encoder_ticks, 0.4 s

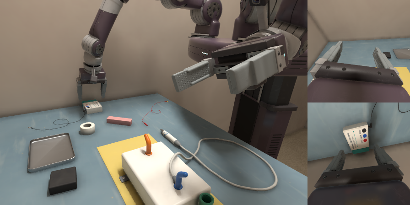R joints -13 73 -8 87 -39 28 116, 550 -147 64, 15 -27 -95, 93 37 4, 86. L joints 73 18 49 135 -45 -91 148, 296 420 280, 87 43 -25, 36 -89 -27, 94. Torso joints 797. Base. Camera 403 659 343, -14 -92 -36, -99 14 4
1906,2878,1962,3038,1604,2366,3364,86,2882,2254,2608,3579,1532,1013,3732,94,797,0,0,2048

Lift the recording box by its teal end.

1900,2906,1956,2996,1594,2409,3356,86,2882,2254,2608,3578,1531,1013,3732,94,797,0,0,2048
